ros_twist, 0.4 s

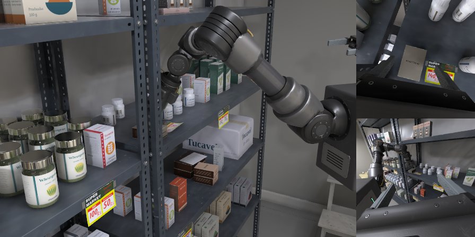R 372 -53 663, 8 99 -7, 98 -7 16, 110. L 367 663 469, 25 42 -88, 79 -62 -7, 104. Camera -750 855 838, 92 -23 -32, -25 -97 -1

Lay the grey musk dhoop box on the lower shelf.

right_twist: {linear: {x: 0.000, y: 0.000, z: 0.000}, angular: {x: 0.00, y: 0.00, z: 0.00}}
right_gripper: {position: 0.110}
left_twist: {linear: {x: -0.006, y: 0.022, z: 0.000}, angular: {x: -0.05, y: -0.01, z: 0.16}}
left_gripper: {position: 0.104}
